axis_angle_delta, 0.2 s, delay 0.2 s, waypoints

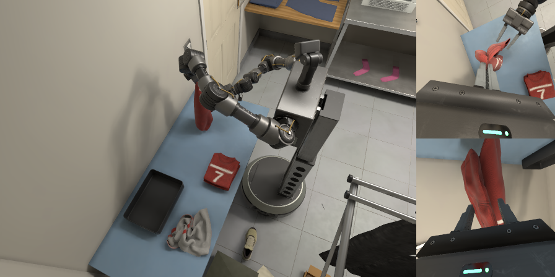R 536 -37 257, 75 54 -38, -58 81 0, 53. L 620 41 486, 1 -42 -91, -82 52 -25, 3. Base. Camera 64 959 1573, 26 -45 -85, -91 -41 -6

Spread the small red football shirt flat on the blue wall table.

right position: 1.1 0.7 -0.4; rotation: 0.35 0.03 0.94 0.2; gripper: 5.0
left position: -0.1 0.0 0.0; rotation: -0.26 -0.39 -0.88 0.1; gripper: 0.0
base: 0.0 0.0 0.0
